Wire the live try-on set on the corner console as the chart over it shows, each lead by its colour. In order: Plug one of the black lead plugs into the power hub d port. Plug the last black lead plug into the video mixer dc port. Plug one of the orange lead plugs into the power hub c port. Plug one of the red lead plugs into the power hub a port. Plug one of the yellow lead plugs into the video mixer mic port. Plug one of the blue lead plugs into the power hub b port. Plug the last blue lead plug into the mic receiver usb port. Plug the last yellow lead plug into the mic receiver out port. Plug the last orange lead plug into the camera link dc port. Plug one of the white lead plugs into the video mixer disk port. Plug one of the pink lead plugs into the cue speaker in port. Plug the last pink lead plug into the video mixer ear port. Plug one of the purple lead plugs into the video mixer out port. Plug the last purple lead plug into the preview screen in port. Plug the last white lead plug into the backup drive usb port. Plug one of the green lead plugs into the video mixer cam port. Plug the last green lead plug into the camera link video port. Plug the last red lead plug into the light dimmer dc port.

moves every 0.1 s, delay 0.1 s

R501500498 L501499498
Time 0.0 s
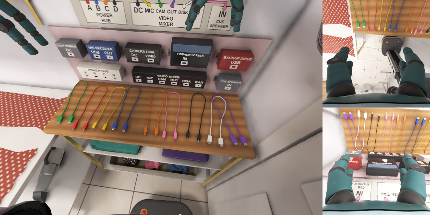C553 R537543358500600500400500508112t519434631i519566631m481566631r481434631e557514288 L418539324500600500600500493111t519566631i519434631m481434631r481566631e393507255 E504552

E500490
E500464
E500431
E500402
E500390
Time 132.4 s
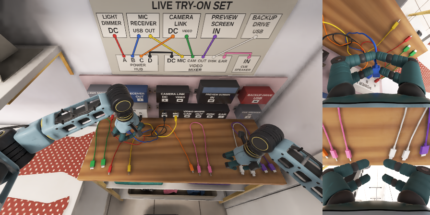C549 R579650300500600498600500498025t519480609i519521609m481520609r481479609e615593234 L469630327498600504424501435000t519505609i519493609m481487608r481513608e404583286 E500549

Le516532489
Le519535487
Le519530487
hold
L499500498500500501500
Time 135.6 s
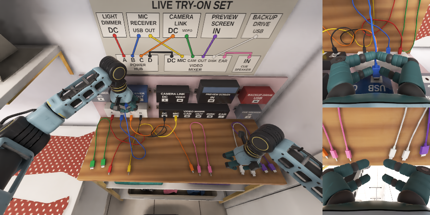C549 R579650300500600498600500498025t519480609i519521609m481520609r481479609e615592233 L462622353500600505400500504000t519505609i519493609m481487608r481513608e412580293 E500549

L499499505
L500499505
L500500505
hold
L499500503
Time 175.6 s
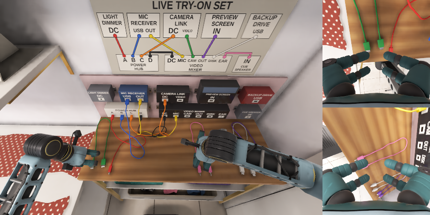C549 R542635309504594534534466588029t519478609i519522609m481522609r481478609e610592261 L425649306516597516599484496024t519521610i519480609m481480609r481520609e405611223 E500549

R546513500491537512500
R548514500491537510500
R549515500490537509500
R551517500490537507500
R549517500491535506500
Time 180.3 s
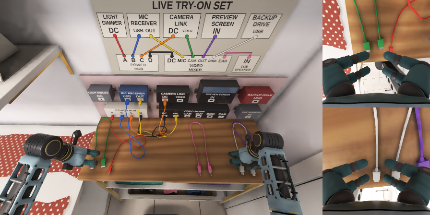C549 R594669307499600499598500481029t519478609i519522609m481522609r481478609e579619233 L425649306516597516599484496024t519521610i519480609m481480609r481520609e405611223 E500549

hold
hold
hold
R500502499t500505500i500495500m500495500r500505500
hold
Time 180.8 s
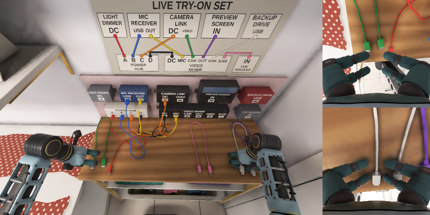C549 R594671307499600499598500481028t519478609i519522609m481522609r481478609e579619233 L425649306516597516599484496024t519521610i519480609m481480609r481520609e405611223 E500549

Rr500505500
R501503498t500504501i500496501m500495501r500505501
R501502498t500504501i500496501r500504501
Rt500504501i500496501m500495501r500504501
R500501499t500505500i500495500m500501500r500499500
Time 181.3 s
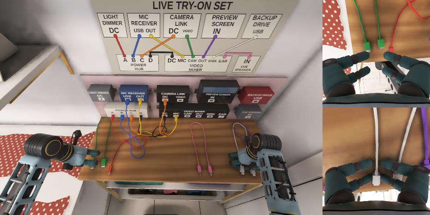C549 R594671307500600499598500481014t519486609i519515609m481515609r481485609e579619233 L425649306516597516599484496024t519521610i519480609m481480609r481520609e406611223 E500549

Rt500505500i500495500
R500501499t500505500i500495500
R500499499t500505500i500495500
R501498499t500505500i500496500
R500495499t500505500i500495500
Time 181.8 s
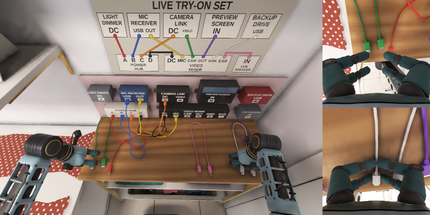C549 R594671307500600499598500481000t519493609i519509609m481516609r481484609e579619233 L425649306516597516599484496024t519521610i519480609m481480609r481520609e405611223 E500549

R500492499500499500500t500505500i500495500
R499488499500496499500t500502499i500499499
R497482500500487499500t500505495i500493494m500493496r500507496
R495478502499477500500t500509492i500487489m500487492r500513492
R491475506499469500500t500511490i500483486m500484489r500516489
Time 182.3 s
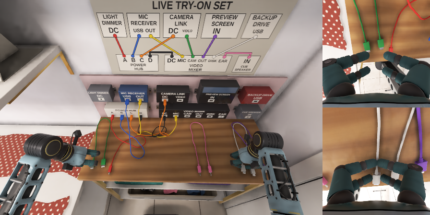C549 R593667307500600499599499489000t519495610i519509610m481515608r481486608e580619232 L425649306516597516599484496024t519521610i519480609m481480609r481520609e405611223 E500549

R488476510499464500500
R485479513500462500500
R483483514499461500500
R481486514499460500500
R480488513499460500500
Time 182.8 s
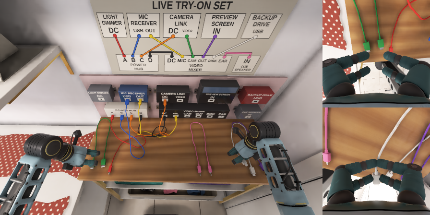C549 R587658312502600498592499540000t519496609i519507609m481514608r481487608e587616237 L425649306516597516599484496024t519521610i519480609m481480609r481520609e405611223 E500549

R479489511500460501500
R479490510500460501500
R478492508500460500500
R478493507500460500500
R479494506500460500500
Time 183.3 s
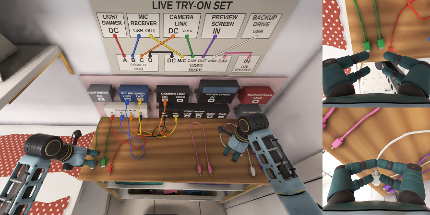C549 R579654317503600499554499584000t519496609i519507609m481514608r481487608e592613243 L425649306516597516599484496024t519521610i519480609m481480609r481520609e405611223 E500549

R479494506500460500500
R480495505500460500500
R481496505500460500500
R482496506500460500500
R483497507499460500500
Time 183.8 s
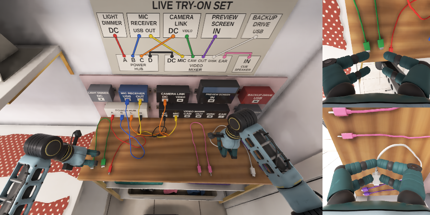C549 R570652320504600501499499600000t519496609i519507609m481514608r481487608e596610249 L425649306516597516599484496024t519521610i519480609m481480609r481520609e405611223 E500549

R485497509499460500500
R487498511500460500500
R490498513500460500500
R492499515501460500500
R495499516500461500500
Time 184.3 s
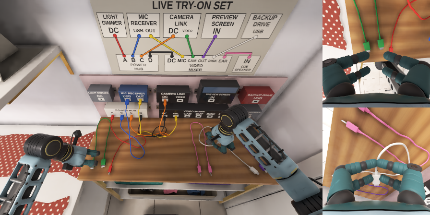C549 R565651324504600502445500583000t519496609i519507609m481514608r481487608e598606255 L425649306516597516599484496024t519521610i519480609m481480609r481520609e405611223 E500549

R497499518500460500500
R499500520500460500500
R501500523501460500500
R503500525501461500500
R504500527501463500500
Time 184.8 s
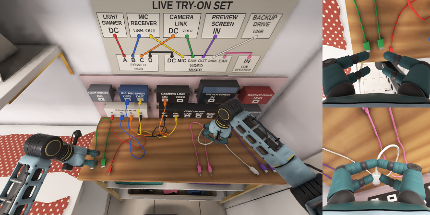C549 R564651333502600504408500540000t519496609i519507609m481514608r481487608e599602263 L425649306516597516599484496024t519521610i519480609m481480609r481520609e405611223 E500549

R503500528501469500500
R502500528501476500500
R501500524501486500500
R501499518501493500500
R501499510
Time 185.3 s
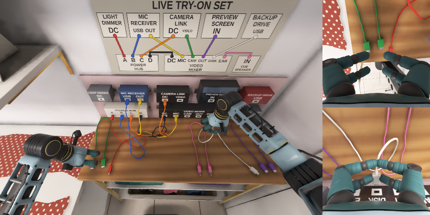C549 R565652344500600505400500504000t519496609i519507609m481514608r481487608e596598271 L425649306516597516599484496024t519521610i519480609m481480609r481520609e405611222 E500549

hold
hold
hold
R500500503
R500500506501500500500
R500500509502500500500
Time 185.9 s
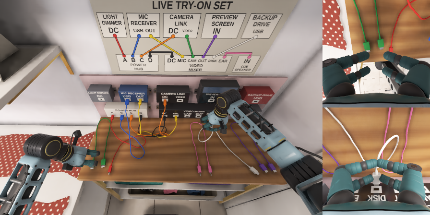C549 R565652347500600505400500502000t519496609i519507609m481514608r481487608e595598273 L425648306516597516599484496024t519521610i519480609m481480609r481520609e405611222 E500549

R500500509
R501500508
R500500506
R500500506
R500499506
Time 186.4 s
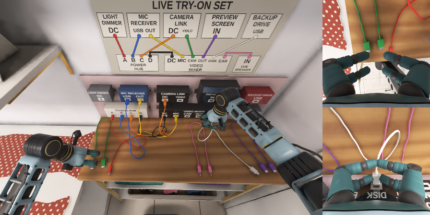C549 R565652350500600507400500502000t519496609i519507609m481514608r481487608e593597275 L425649306516597516599484496024t519521610i519480609m481480609r481520609e405611222 E500549

R500499506
R500499506
hold
hold
hold
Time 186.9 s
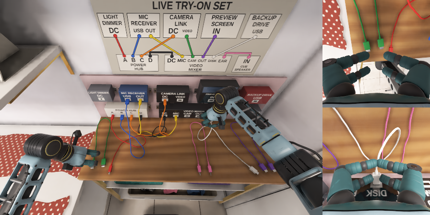C549 R565652353500600507400500502000t519496609i519507609m481514608r481487608e592597278 L425648306516597517599484496024t519521610i519480609m481480609r481520609e405611223 E500549

R501500503
hold
hold
R500500505
R500501507
R500501510
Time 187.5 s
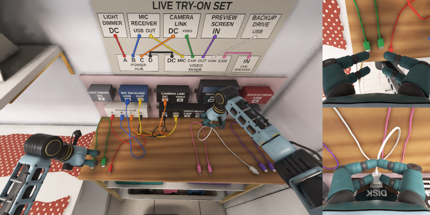C549 R565652353500600507400500502000t519496609i519507609m481514608r481487608e592597278 L425648306516597517599484496024t519521610i519480609m481480609r481520609e405611224 E500549

R500501511
hold
R500501507
hold
hold
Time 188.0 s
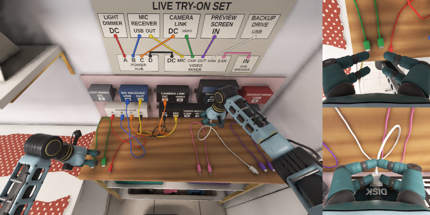C549 R565652355500600508400500502000t519496609i519507609m481513607r481487608e590596280 L425648306516597517599484496024t519521610i519480609m481480609r481520609e405611224 E500549

R500501504
R500500501
R500500498
R500500497
R500500497
hold
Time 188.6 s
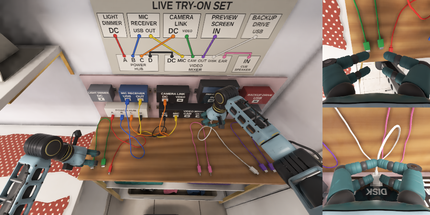C549 R565652353500600508400500502000t519496609i519507609m481513607r481487608e591597277 L425649306516597516599484496024t519521610i519480609m481480609r481520609e405611223 E500549

hold
hold
R500500499501500500500t500508493i500487489m500488492r500512492
R500500500502500500500t500499497i500497495m500495496r500505496
Rt500488499i500508499m500503500r500497500
R500498500t500486500i500513500m500506501r500494501
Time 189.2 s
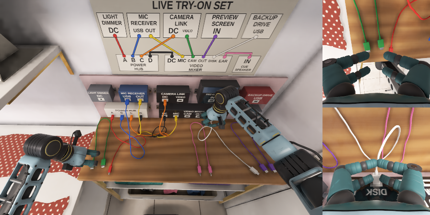C549 R565652353500600508400500502000t519495609i519507609m481514608r481486608e592597276 L425649306516597516599484496024t519521610i519480609m481480609r481520609e405611222 E500549

R500492498499500500500t500485501i500514501m500507501r500493501
R500484493t500493501i500508501m500506502r500494502
R500475478m500502501r500498501
R499471463499502500500
R498476455499511500500
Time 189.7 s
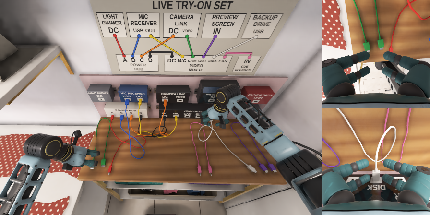C549 R565648351500600508400500502025t519479609i519520609m481521609r481479609e594596275 L425649305516597516599484496024t519521610i519480609m481480609r481520609e405611222 E500549

R496485455499522500500
R495493461498532500500
R494498467498538501500
R494500472498540501500
R494501475499541501500
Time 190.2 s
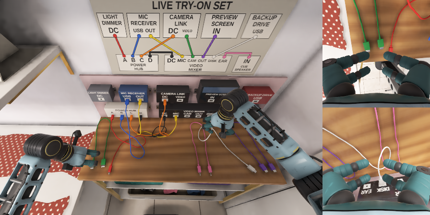C549 R563641335502600507405500533025t519479609i519520609m481520609r481480609e600599266 L425648306516597516599484496024t519521610i519480609m481480609r481520609e405611223 E500549

R494501478499541501500
R494502480500541501500e495510490
R495503482502541501500e499506489
R496503483504541501500e500507486
R496504484506541502500
